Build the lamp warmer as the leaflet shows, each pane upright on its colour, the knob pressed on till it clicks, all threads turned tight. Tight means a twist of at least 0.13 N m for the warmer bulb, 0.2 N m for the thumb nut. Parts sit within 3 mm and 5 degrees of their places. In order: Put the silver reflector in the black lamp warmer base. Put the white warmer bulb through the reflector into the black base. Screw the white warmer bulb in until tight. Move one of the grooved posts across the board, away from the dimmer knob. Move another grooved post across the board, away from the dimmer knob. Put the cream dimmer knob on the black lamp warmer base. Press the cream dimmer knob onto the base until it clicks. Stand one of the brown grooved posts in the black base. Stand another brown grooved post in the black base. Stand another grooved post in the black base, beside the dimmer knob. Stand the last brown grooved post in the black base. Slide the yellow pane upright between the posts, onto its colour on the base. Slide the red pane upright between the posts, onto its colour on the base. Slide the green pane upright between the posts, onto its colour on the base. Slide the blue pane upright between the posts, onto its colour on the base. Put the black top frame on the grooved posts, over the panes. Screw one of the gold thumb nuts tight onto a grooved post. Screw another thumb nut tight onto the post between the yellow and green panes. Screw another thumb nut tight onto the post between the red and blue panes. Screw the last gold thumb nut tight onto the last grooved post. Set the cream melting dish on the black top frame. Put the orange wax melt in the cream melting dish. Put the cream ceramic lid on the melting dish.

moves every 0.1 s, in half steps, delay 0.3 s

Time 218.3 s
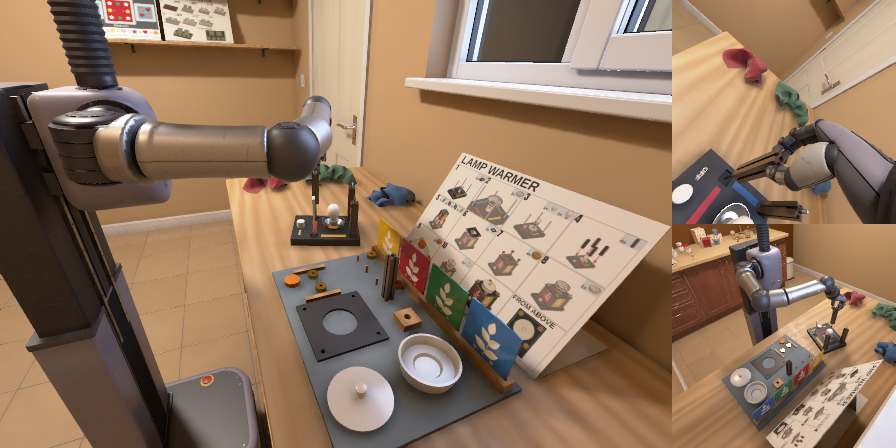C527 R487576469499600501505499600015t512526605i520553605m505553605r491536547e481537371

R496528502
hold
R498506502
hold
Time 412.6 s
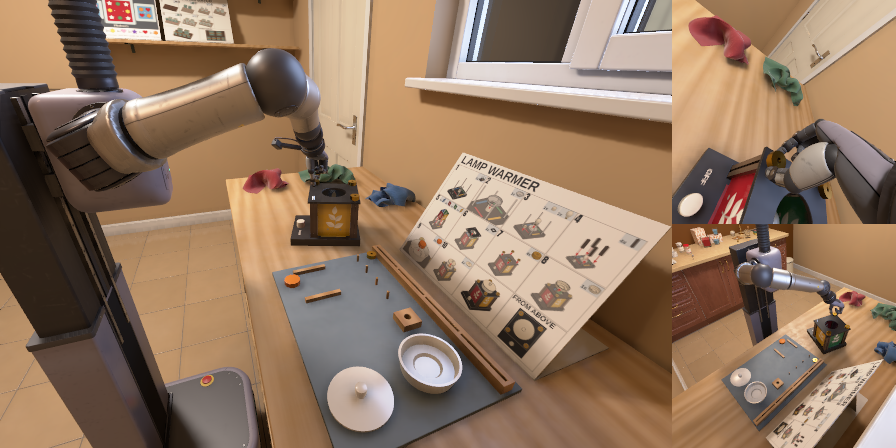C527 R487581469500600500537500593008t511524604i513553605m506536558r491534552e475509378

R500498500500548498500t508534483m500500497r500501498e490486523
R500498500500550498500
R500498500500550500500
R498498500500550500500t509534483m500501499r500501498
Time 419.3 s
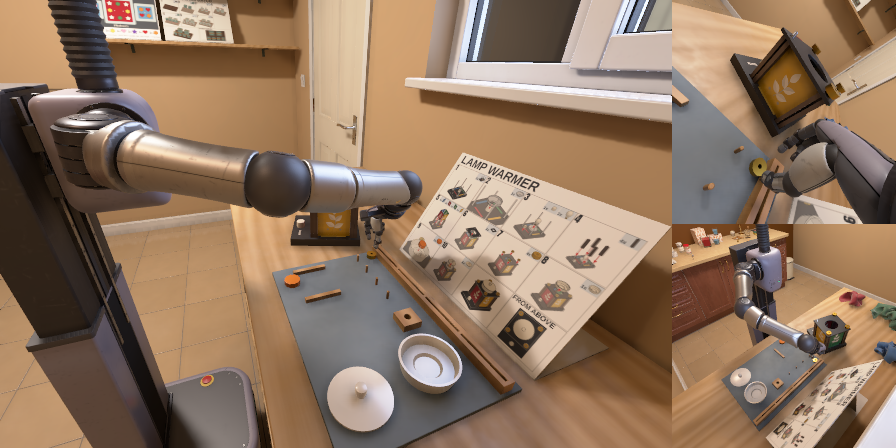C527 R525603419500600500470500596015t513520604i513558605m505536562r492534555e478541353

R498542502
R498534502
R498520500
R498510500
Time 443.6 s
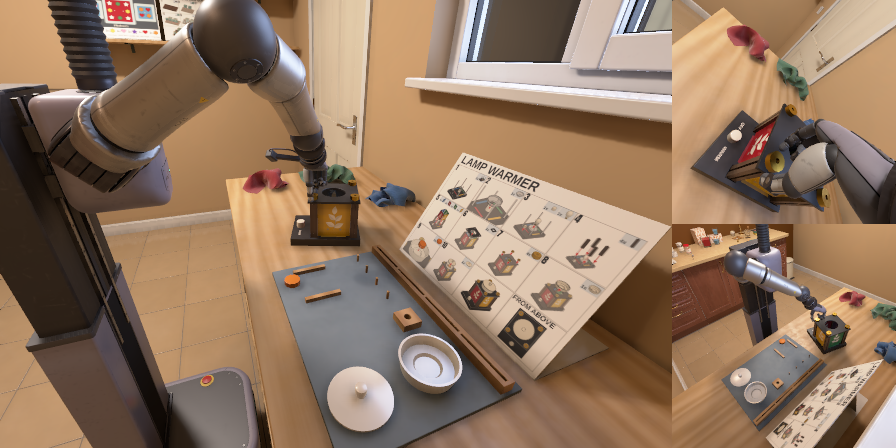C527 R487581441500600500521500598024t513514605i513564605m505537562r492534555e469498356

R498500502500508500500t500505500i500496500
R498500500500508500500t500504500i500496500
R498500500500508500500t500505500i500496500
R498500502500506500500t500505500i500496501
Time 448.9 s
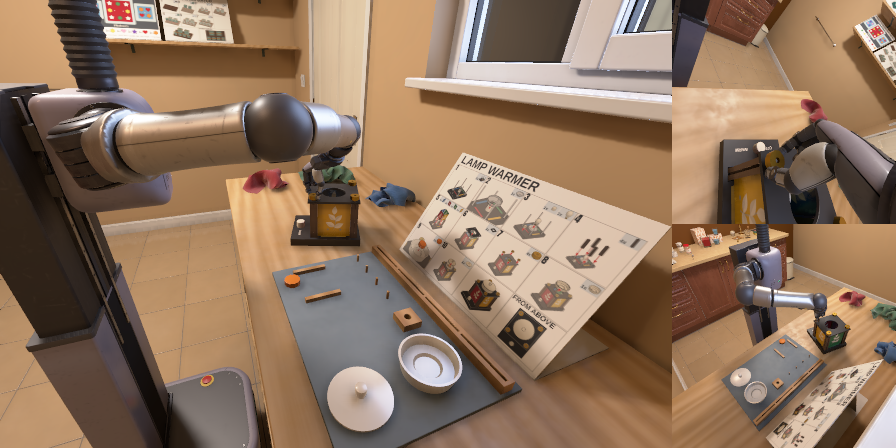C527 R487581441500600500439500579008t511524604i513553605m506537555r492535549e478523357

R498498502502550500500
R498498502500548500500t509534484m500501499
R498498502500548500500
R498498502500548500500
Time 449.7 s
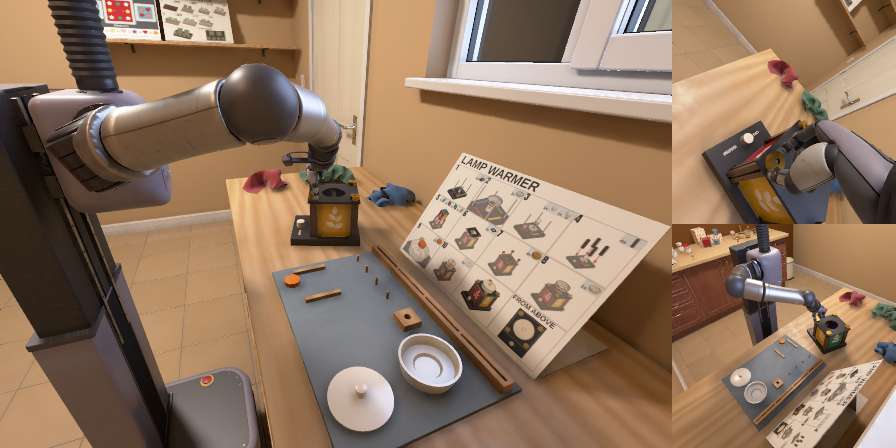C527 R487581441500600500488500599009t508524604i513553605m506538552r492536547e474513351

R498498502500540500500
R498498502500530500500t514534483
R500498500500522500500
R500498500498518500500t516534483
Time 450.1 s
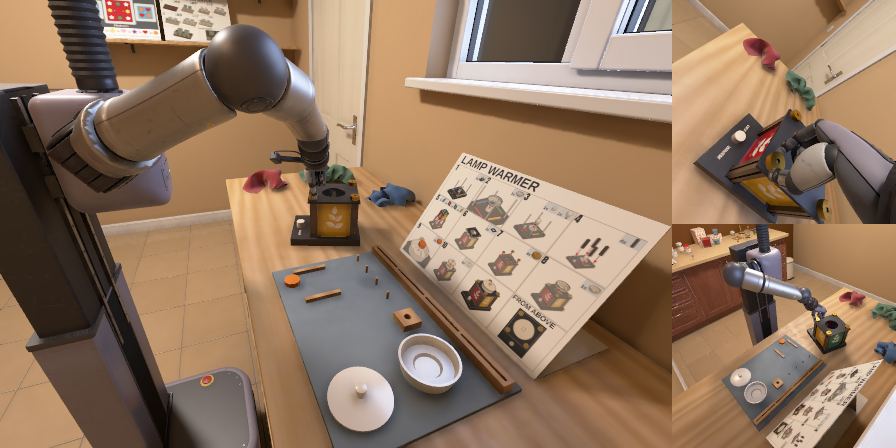C527 R487581441500600500513500599008t506525603i514552605m506538552r492536547e471504353

R500498500498518500500
R500498500498516500500t517534483
R500498500500512500500
hold
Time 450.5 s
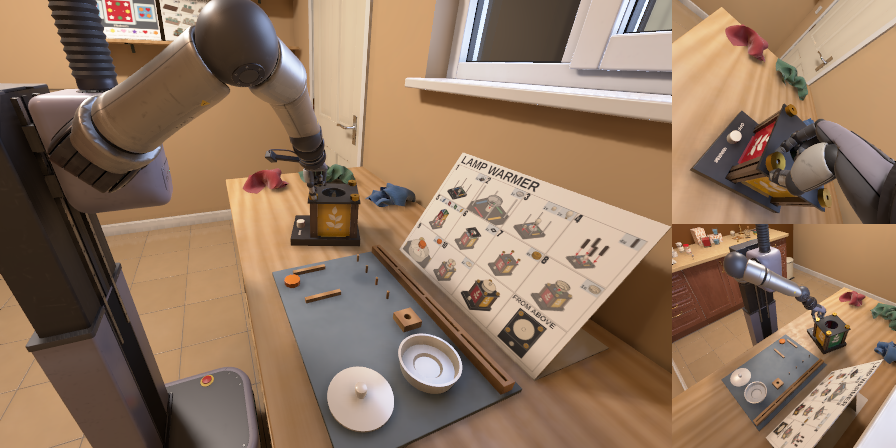C527 R487581441500600500524500597008t506525603i515552605m506538552r492536547e469498357

R498498500t517535482
hold
hold
hold
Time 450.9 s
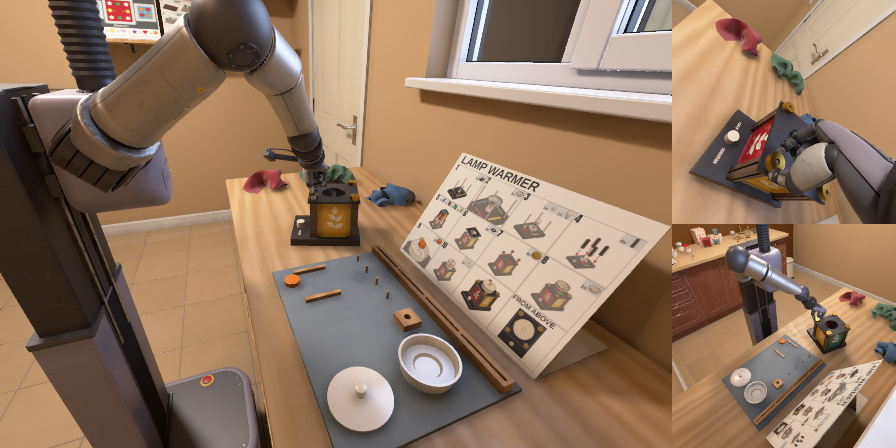C527 R487581441500600500529500596008t507524604i515552605m506538552r492536547e467495359

R498498500500508500500t518535481i505470483
R498498500500514500500
R498498500498518498500e478466532
R496498502498518498500
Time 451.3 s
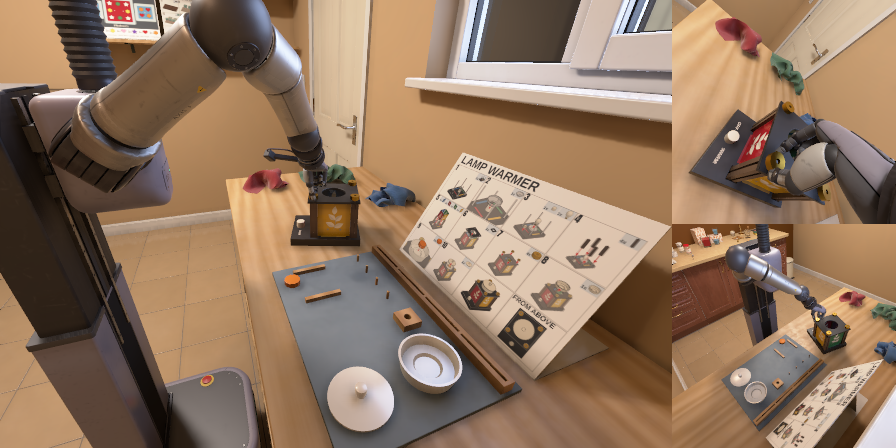C527 R487581441500600500529500596008t508524604i514552605m506538552r492536547e467495359

R498496502500514500500
hold
hold
Rt517536481i506470484
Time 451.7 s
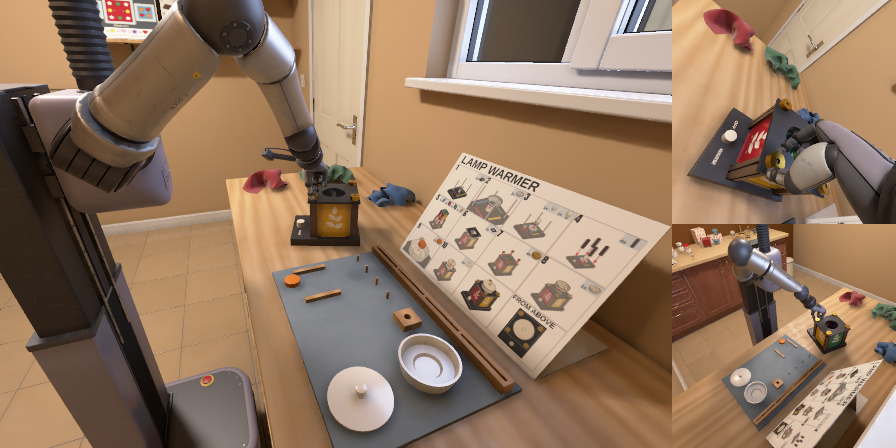C527 R487581441500600500537500593009t510524604i514553605m506538552r492536547e464490364

hold
hold
Rt508520493i502484494
Rt498500500i501500500
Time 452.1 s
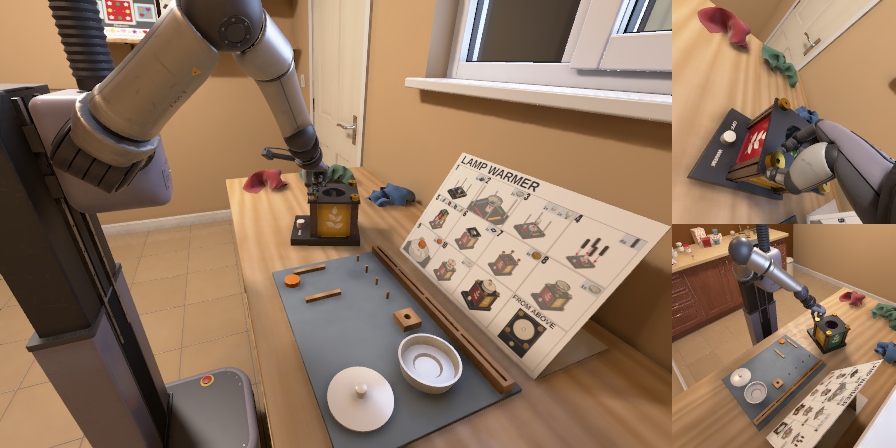C527 R487581441500600500538500592009t512524604i513553605m506538552r492536547e464490364

R498494500t498499500i501501500
R498490500t499498500i501502500
R498478500t500497499i500503500
R502462498t501492499i500508500m500499502r500499502
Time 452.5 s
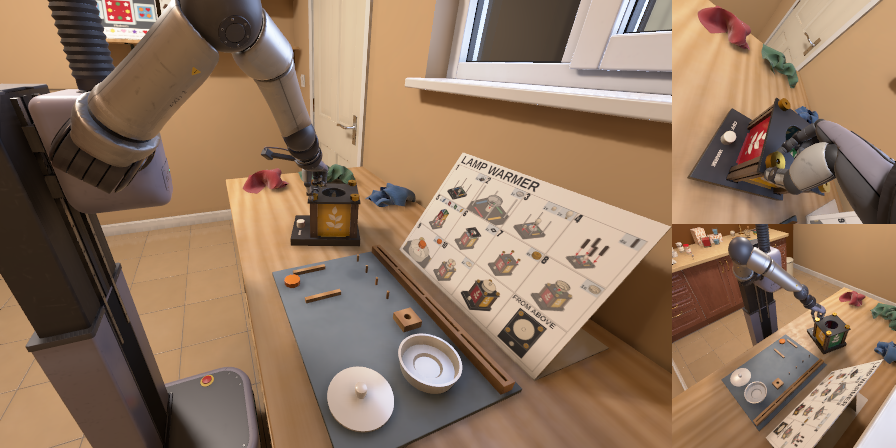C527 R487581441500600500539500592012t510521605i513555605m506538552r492536547e464490364

R514452477t502493500i500509500m500499506r500499504
R534450447498498500500i499505500m500498506r500498505
R556468410t501499501i499502500m499499506r500499505
R571490380500496500500m499500504r500500504
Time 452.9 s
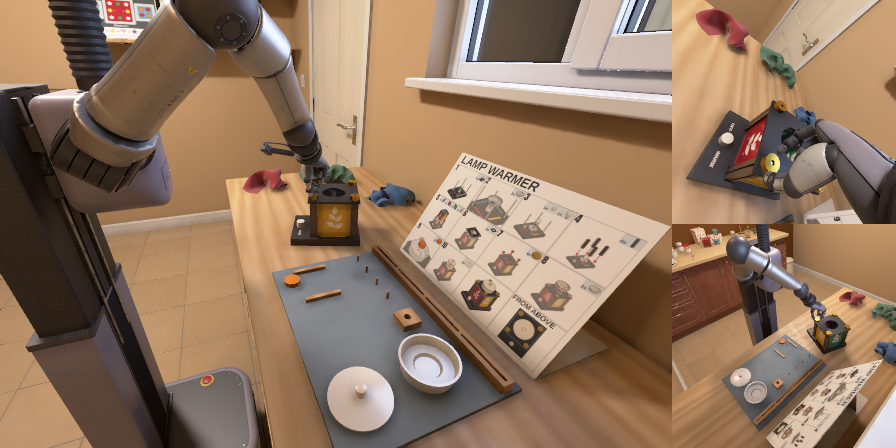C527 R487576441500600500539500592022t511515604i514562605m506537555r492535549e463490360

R580512362500494500500m500501503r500500503
R584524356500494500500e483602371
R582532354500494500500m500500501
R579534352498494500500
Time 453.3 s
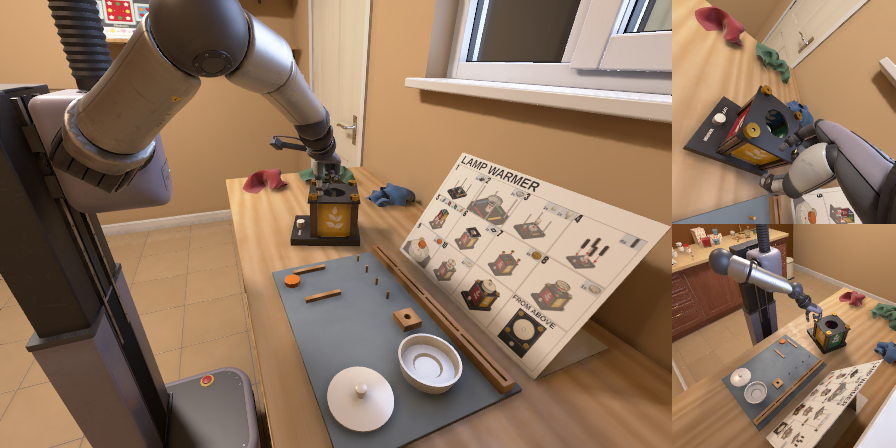C527 R498573424500600500538500593024t512514605i513564605m505536561r492534554e463500339

R575536350498494500500
R571538350498494498500
R569540349498494498500
R567542349
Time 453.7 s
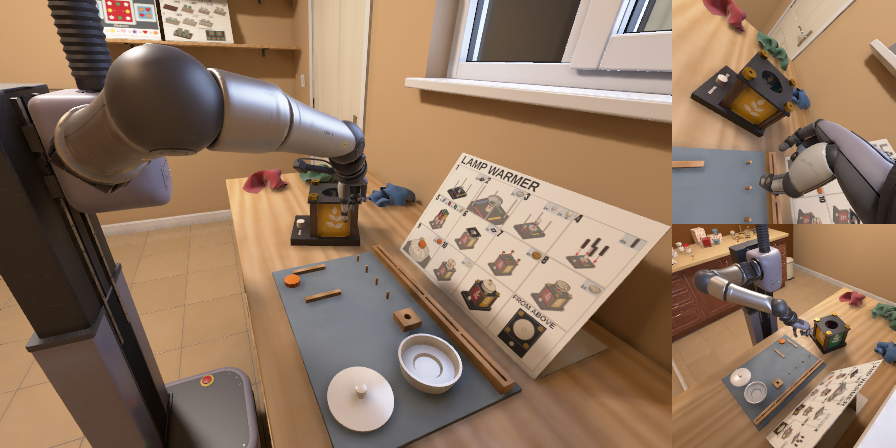C527 R511578400500600500535500594024t512514605i513564605m505537562r492534555e459515323

R565542347498494500500
R563544347500494500500
R559544345
R555544346500494498500
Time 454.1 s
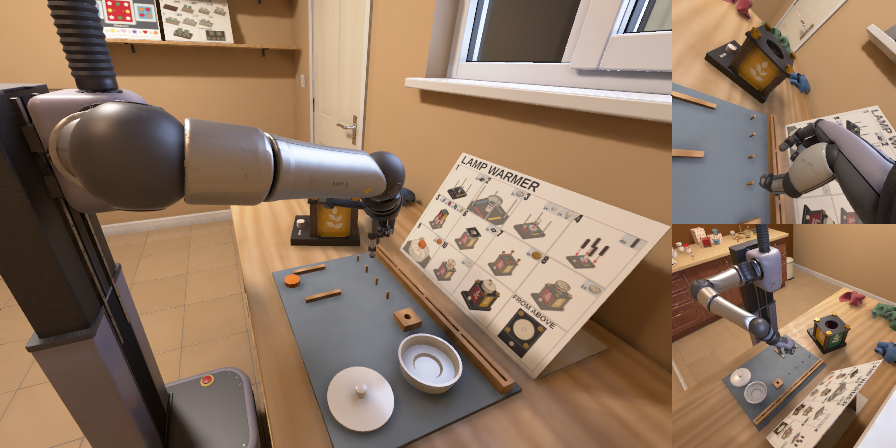C527 R522585375500600500532500595024t512514605i513564605m505537562r492534555e455523317

R548540358
R541536375498496498500
R531528401498496498500
R523520428
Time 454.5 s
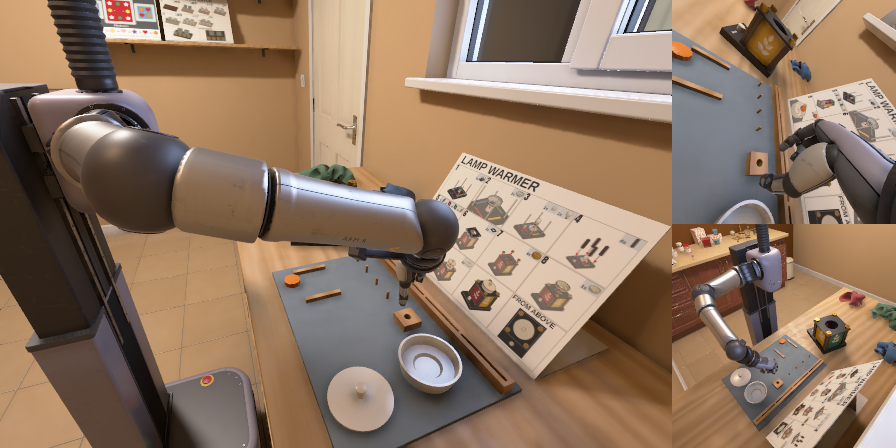C527 R531592350500600501529499596024t512514605i513564605m505537562r492534555e457528318

R513512459
R505504482
hold
hold
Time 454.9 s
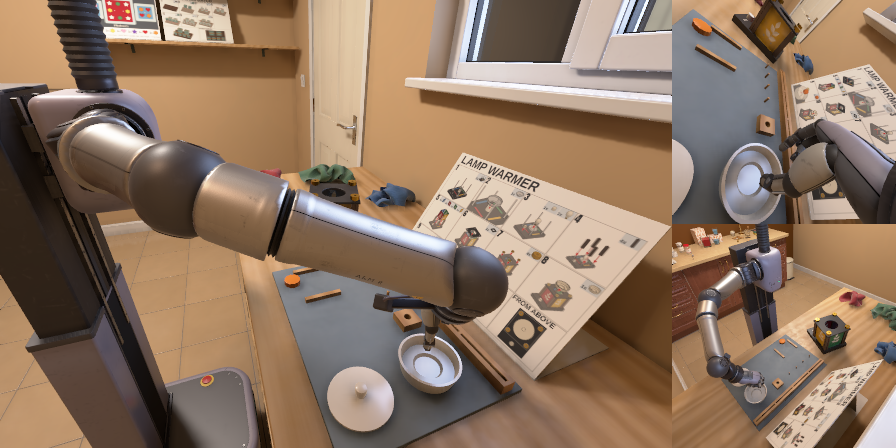C527 R536596337500600500528500596024t512514605i513564605m505537562r492534555e462531323

hold
Rt500499500i500503500m500500501
Rt500488501i500515499m499503511r500500505
Rt499473497i502528495m498521529r499508525
Rt500462488i504535489m498555532r497540541
Rt500468486i503528488m499567516r499564530
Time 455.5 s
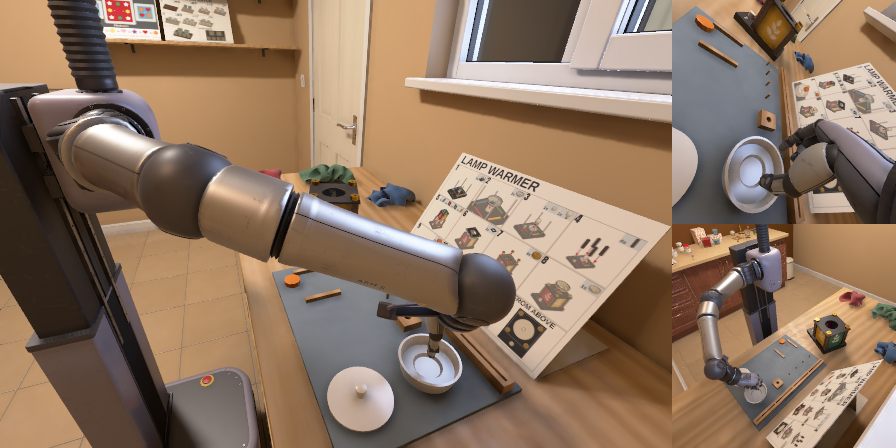C527 R536597336500600500527500596025t512513605i513566605m505537563r492534555e463532323

Rt500480487i503519489m500549500r499563507
Rt501492492r500537493
Rt501497496m500509495
Ri501501499m500505497r500509495
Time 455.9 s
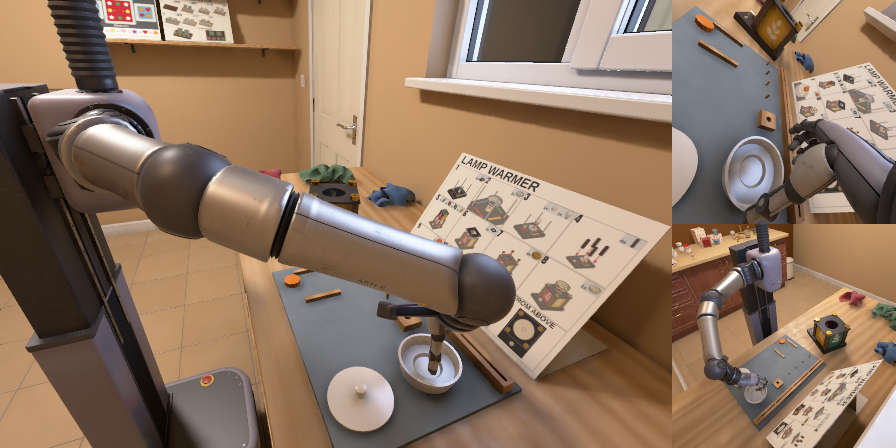C527 R536597336500600500528500596081t512474595i516604594m503595597r490582598e463532323

R498508500t500504504i500493505m500497504r500498503
R498524502i500494505m500496504r500497503
R500546502i500494504m500495504r500495504
R500562502t500503502i500497502m500497502
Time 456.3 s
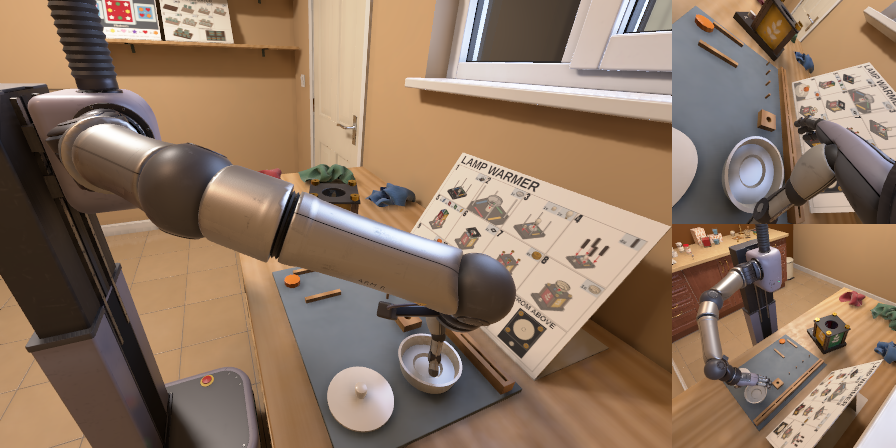C527 R536597336500600500528500596081t513469589i518610590m503610591r490608589e463532323

R500564502
R498556502t500503502
R498538502t500501500i500499501m500499501
Rt500505503i500495502m500497501
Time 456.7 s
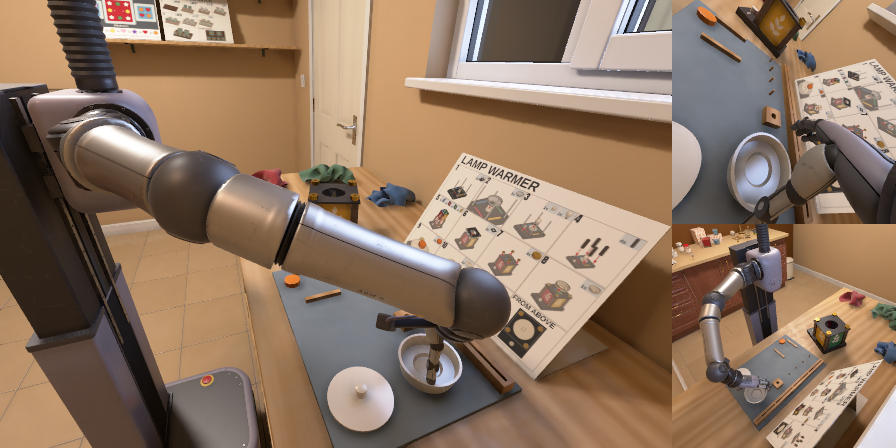C527 R536604336500600500527500596081t513474594i517603595m503604596r490603594e465536326

Rt499500500i501500500m500499500
Rt500504502i500498501m500499500
Rt500508504i500496502m500498501
Rt500498499i500502499m500501500
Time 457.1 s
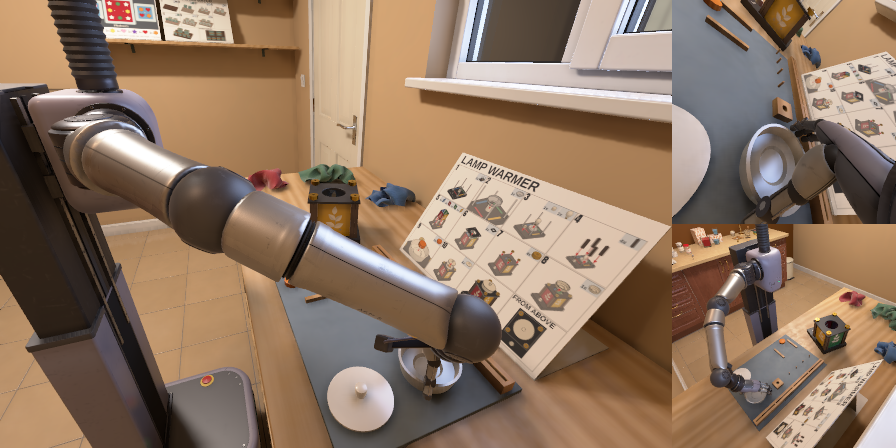C527 R536610336500600500527500596081t513477596i517600597m503602597r490603594e466539327

hold
hold
R498498504
R498496504
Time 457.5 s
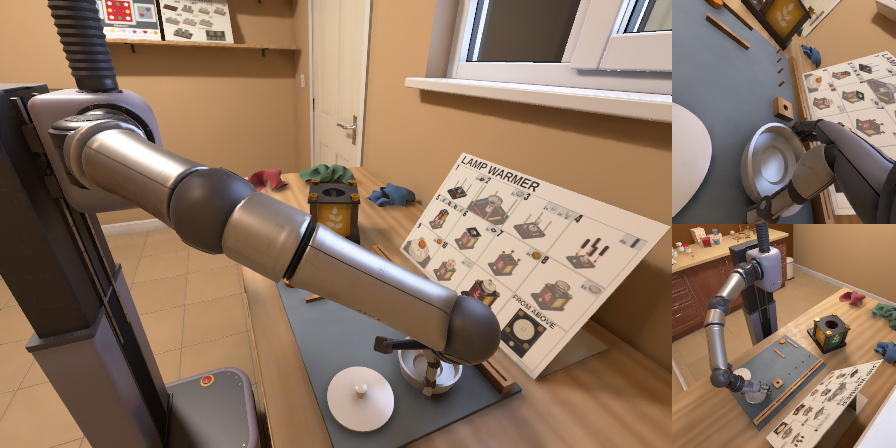C527 R536610336500600500528500596081t512479597i518600597m503602598r490603594e466539327

hold
hold
hold
Rt500503502i500496503m500496503r500496503
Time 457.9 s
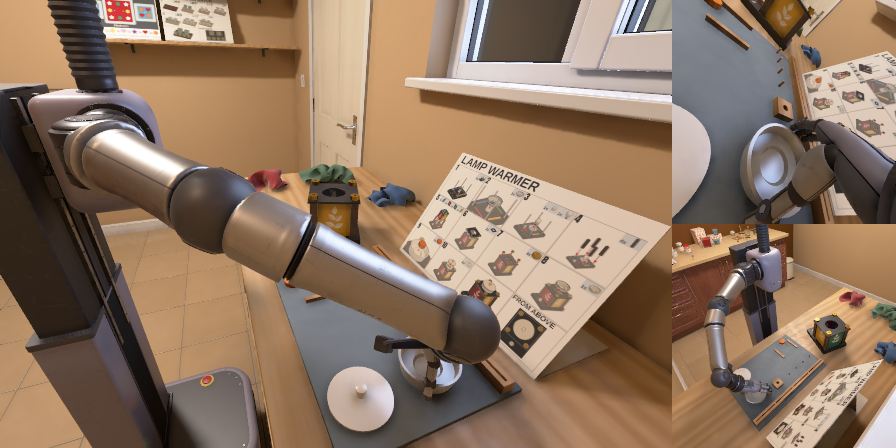C527 R537610336500600500527500596081t512476595i518602596m503603597r490603594e466538327

Rt500505503m500495503r500495503
Ri500495503m500495503r500495503
Ri500495503m500495503r500495503
Rt500501501i500495503m500496503r500496503
Rt500496498i500496503m500496503r500496503
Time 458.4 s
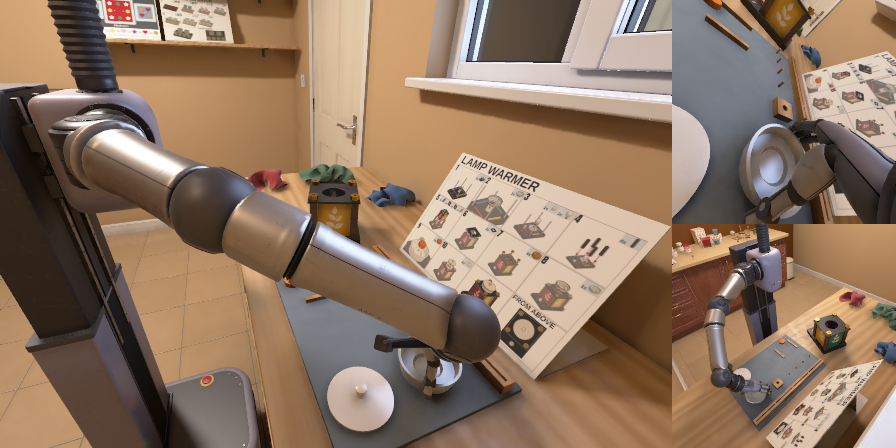C527 R537610336500600500528500596081t512480598i518598599m503598600r490599597e466538327

Ri500496503m500495503r500495503
Ri500499500m500494502r500494502
Ri500499500m500494501r500494501
Rm500495500r500495501
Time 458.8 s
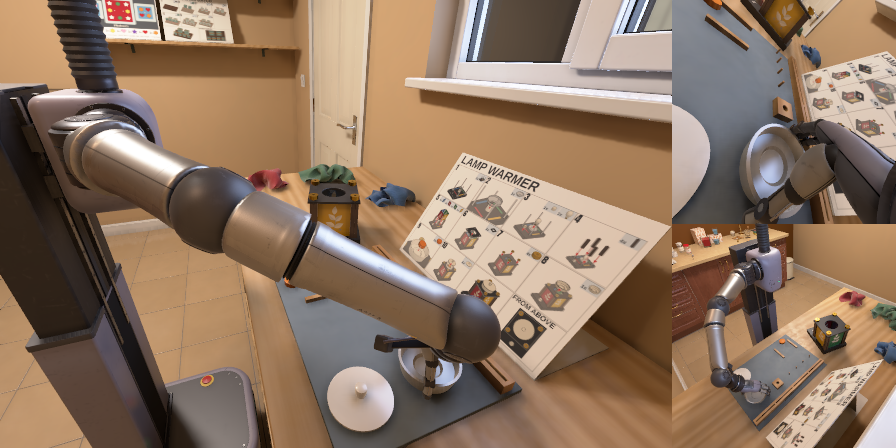C527 R537610336500600500528500596081t512478597i518595602m503593604r490593601e466538327

Ri500501499m500494500r500494500
Ri500501499m500494501r500494500
Rt500501500i500499500m500499501
Rt500506503i500492503m500499500
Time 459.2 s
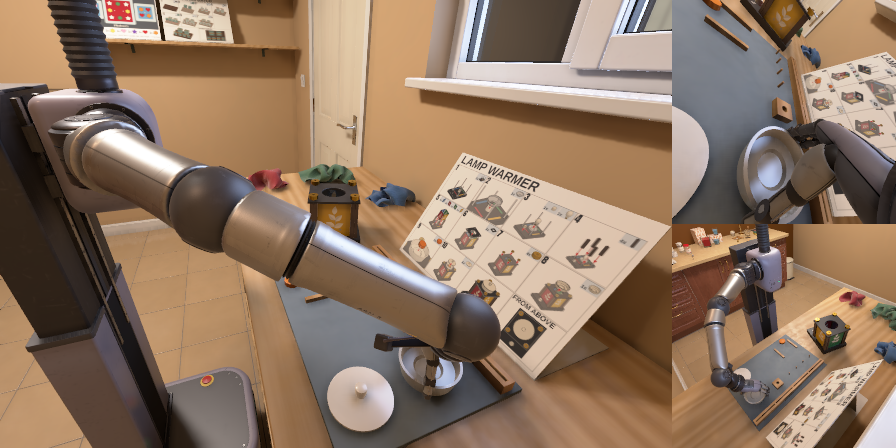C527 R537610336500600500527500596081t512476596i518593602m503586605r490586602e466538327

Rt500512505i500489504m500497500r500498501
Rt500516506i500488504m500494500r500497501
R498498500
R498484502t499513505
R497464508i499489503m500493500
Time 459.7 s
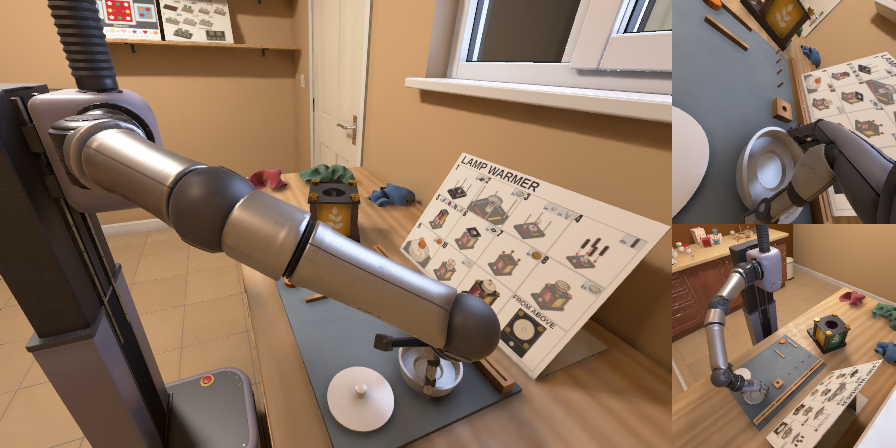C527 R536610336500600500528500596081t513479597i518590604m503584605r490583602e466538327

R490438529500496500500
R480420558500492500500e469454464
R469416593500486500500t501508502i500495501
R461418621500482500500t501506502i500496501m500498500r500499500
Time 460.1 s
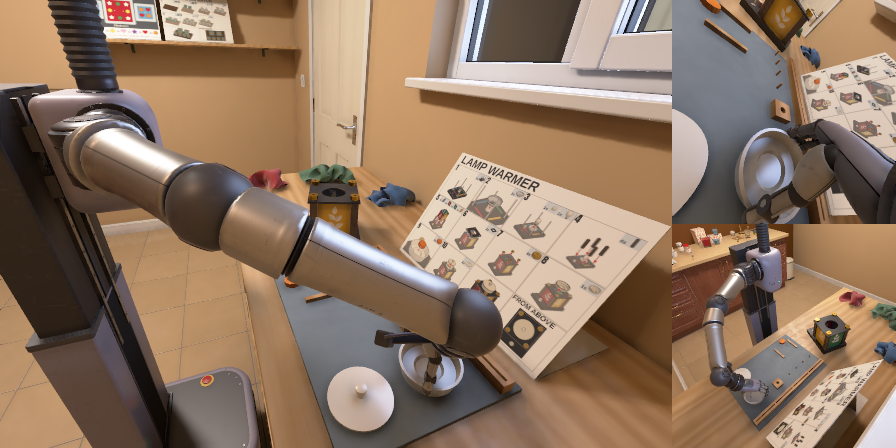C527 R536606337500600500527500596081t512488601i518582606m503580605r490581603e465535325

R463432619500482500500t500487495i500501498m500495500r500497499
R472456582t500488497i500503498m500495500
R485480541t500500501i500503498m500495500r500496500
Rt500499500i500498500m500495500r500495500
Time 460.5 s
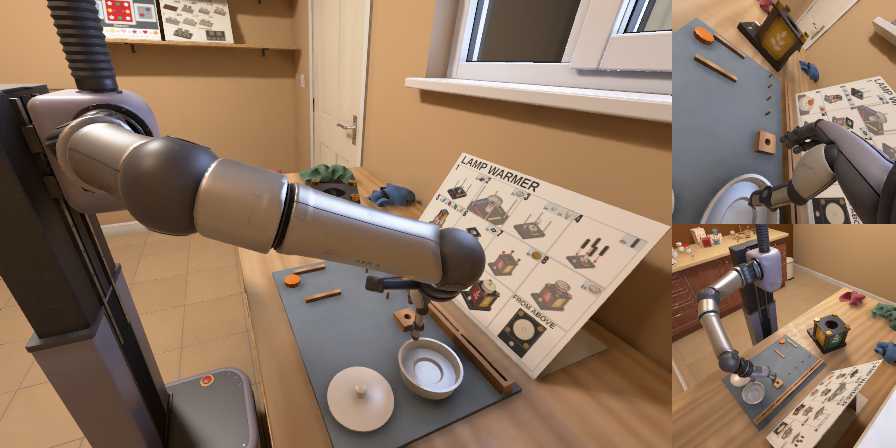C527 R531593353500600499519500598072t513492603i517577607m503576605r490578603e460528321

Rt499500500i500495500m500495500r500495500
Rt500504502m500495500r500495500
R498498502t500504502i500496500m500495500r500495500
Rt500505502i500496500m500495500r500495500
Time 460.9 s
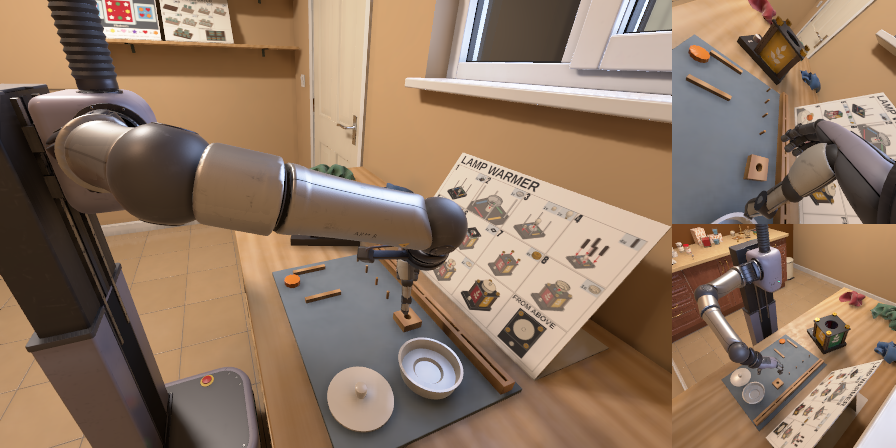C527 R530591358500600500517500599075t513486601i517577606m503570605r490573602e459527320

Rt500504501i500496500m500495500r500495500
Rt500503501i500496500m500495500r500495500
Rt500508501i500496500m500495500r500495500
Ri500495500m500495500r500495500
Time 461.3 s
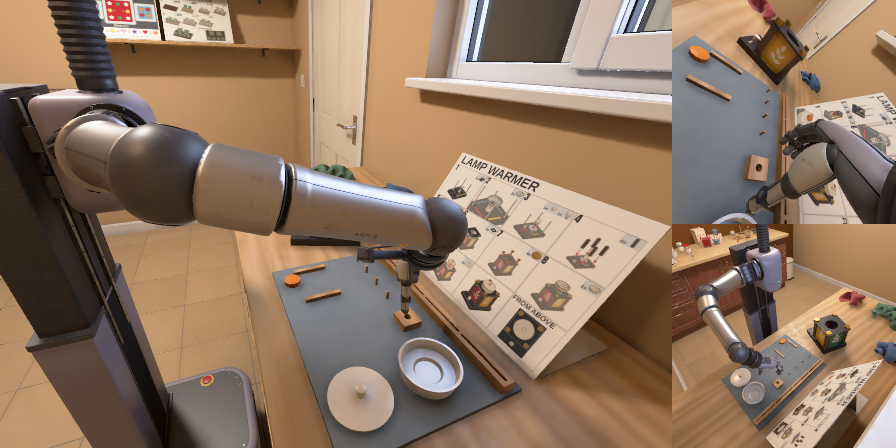C527 R530591358500600500517500599064t512491604i517572605m503563605r490567602e459527320

Ri500495500m500495500r500495500
Rt500503500i500495500m500495500r500495500
Rt500503500i500495500m500495500r500495500
Rt500503500i500495500m500495500r500495500
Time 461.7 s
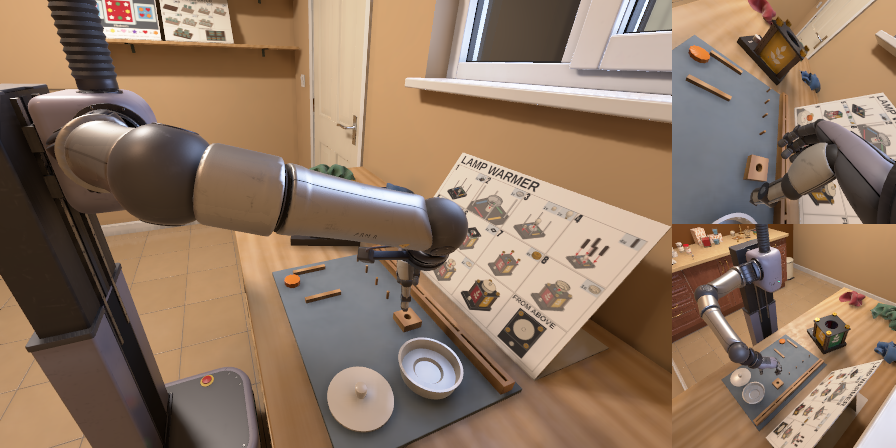C527 R530591358500600500517500599050t513499605i517566605m503557605r490560602e459527320

Rt500503500i500494500m500495500r500495500
Rt500503500i500494500m500495500r500495500
Rt500503500i500494500m500494500r500495500
Rt500504500i500494500m500494500r500495500
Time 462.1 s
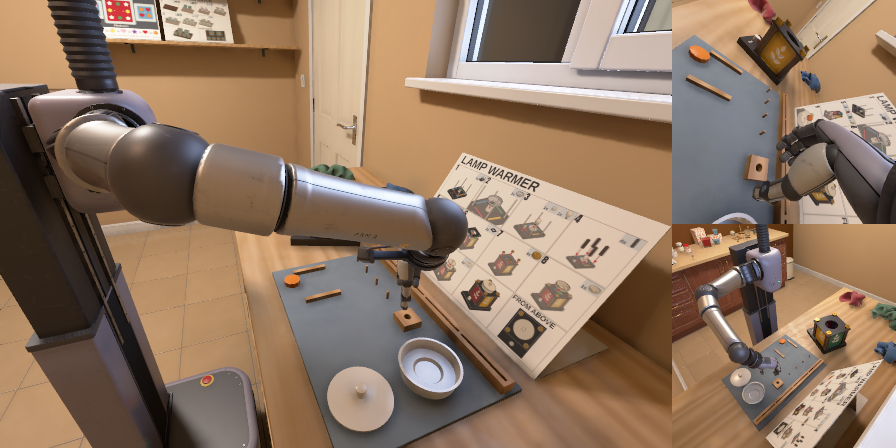C527 R530591358500600500517500599040t513503605i517560606m503551606r490554602e459527320

Rt500505500i500494500m500494500r500495500
Rt500506500i500494500r500495500
Rt500507500i500494500r500495500
Rt500509500i500494500r500496500
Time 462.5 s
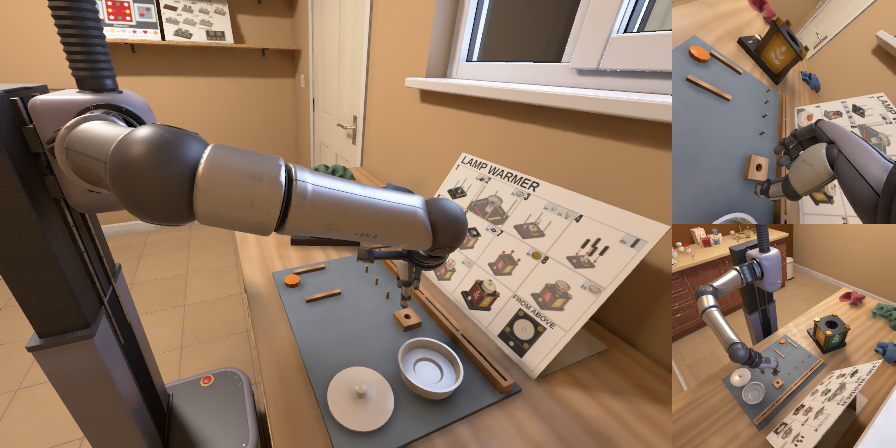C527 R530591358500600500517500599029t513507605i517552606m503544606r490548602e459527320

Rt500510500i500493500
Rt500510500
Rt500510500
Rt500509500i500501500m500504500r499503500
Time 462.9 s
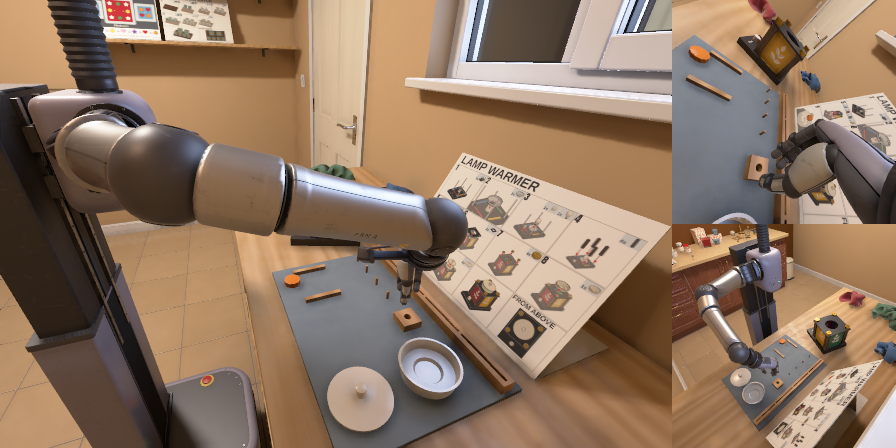C527 R530591358500600500517500599014t513517605i517545606m503542606r490543602e459527320

R500492496500504500500t500497500i500515501m500513500r500517500
R503486488500508500500t500486499i500526500m500523500r500521500
R508488469500518500500t500478499i500525500m500524500r500523500
R514496451500528500500t500474500i500528499m500530500r500524500
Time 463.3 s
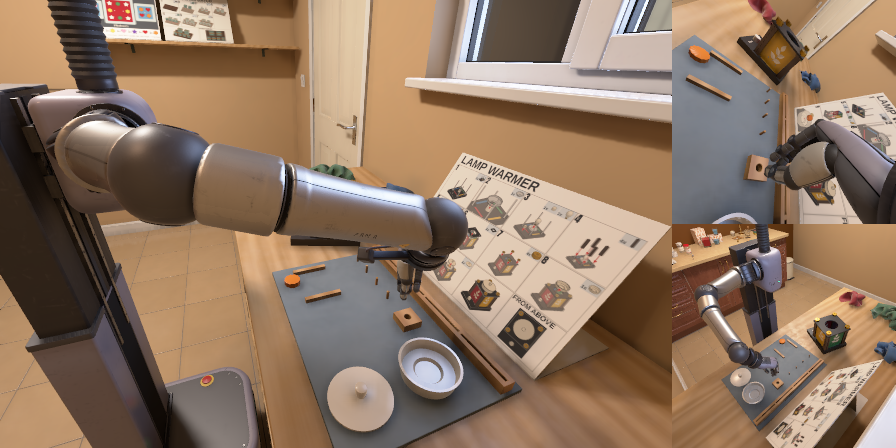C527 R530591358500600500517500599008t513526605i517546606m503547606r489548602e459527320

R519510430500538500500t500476498i500524497m500529498r500525499
R524522416500546498500t500477494i500528491m500528493r500526495
R524528416500548498500t500480491i500520491m500516494r500522492
R522530420500546500500t499486492i500513493m500512493r500514493
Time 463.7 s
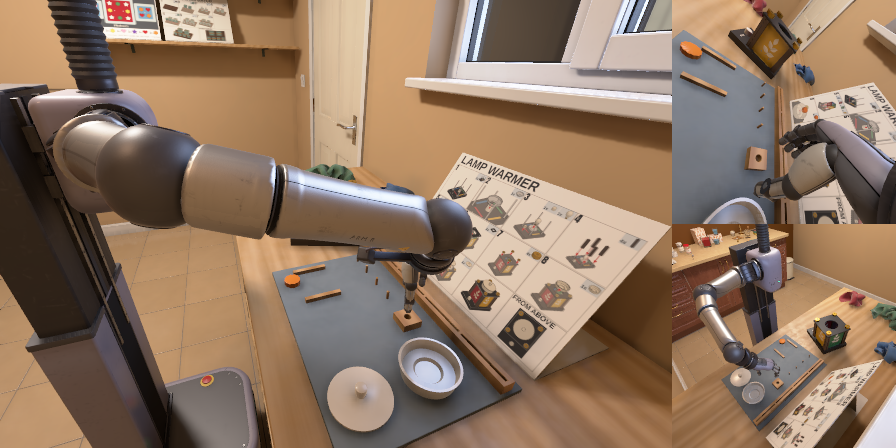C527 R532590351499600500529500596073t513496605i517581605m503582606r489580603e457527318

R517526437500536500500t499493495r500508495
R512522451498528500500t500498498
R508514471
R503506486498510498500
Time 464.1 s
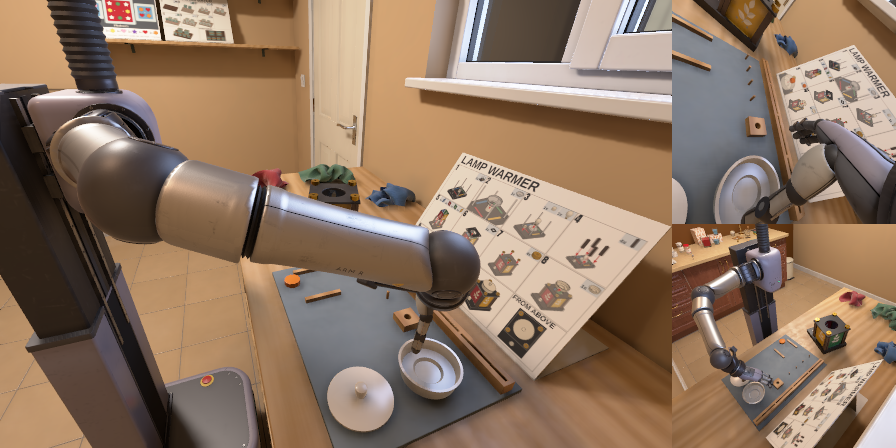C527 R536595338500600501552500585081t512477596i517602596m503602598r489602595e455529316

hold
hold
R498498502500500500500
hold
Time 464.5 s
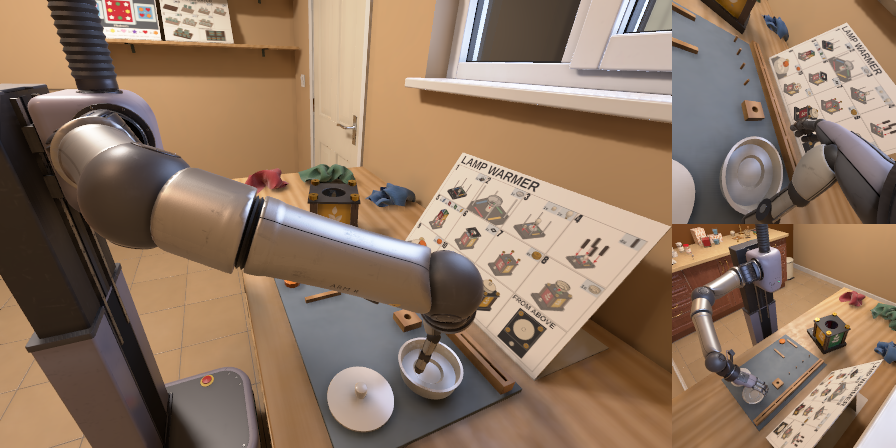C527 R537597334500600500559500581081t513477596i517602596m503603597r489603594e455530316

hold
hold
R498516502
R496534500
R496556500
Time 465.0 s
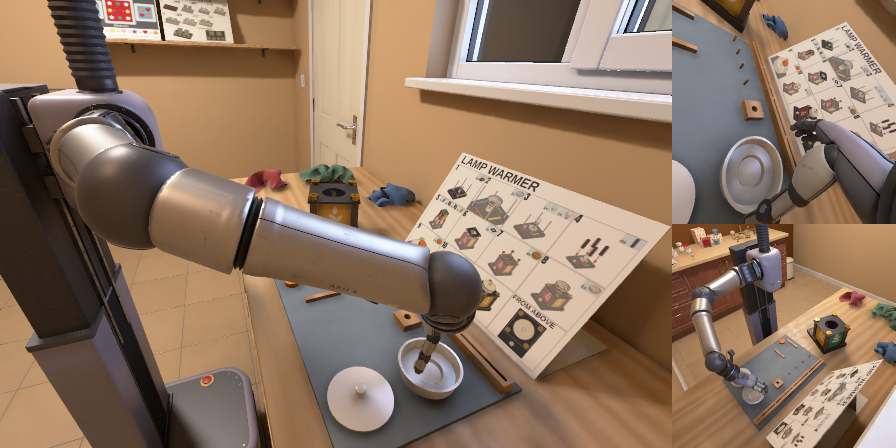C527 R537597334500600500559500581081t513477596i517602596m503603597r489603594e455530316

R496564502
R496560502
R496548502
R498528502
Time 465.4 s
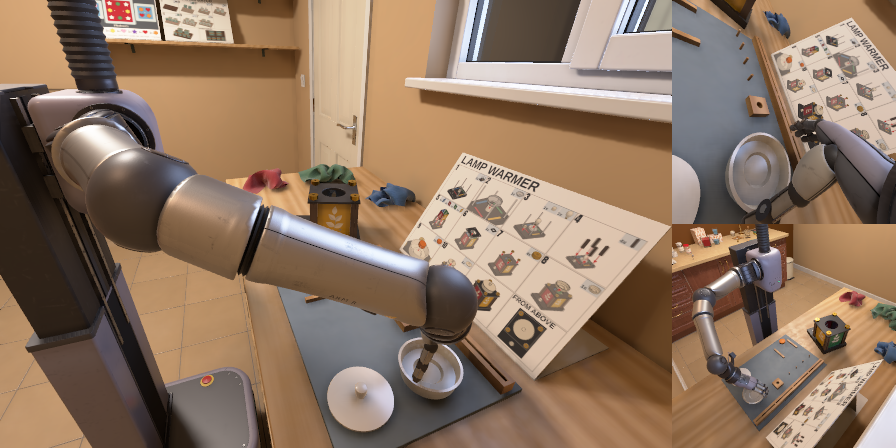C527 R536604334500600500559500581081t513477596i517602596m503603597r489603594e457532317

hold
hold
hold
hold
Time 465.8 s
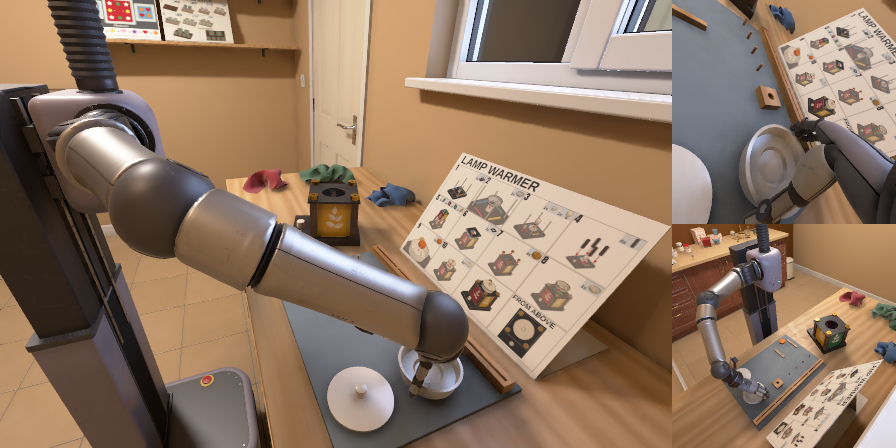C527 R536610334500600500559500581081t513477596i517602596m503603597r489603594e458534319

Rt500505503i500495503m500496503r500496503
hold
Ri500495503m500496503r500496503
Rt500500501i500496502m500495503r500495503
Rt500497498i500497502m500495503r500495503
R498500502i500497502m500495503r500495503
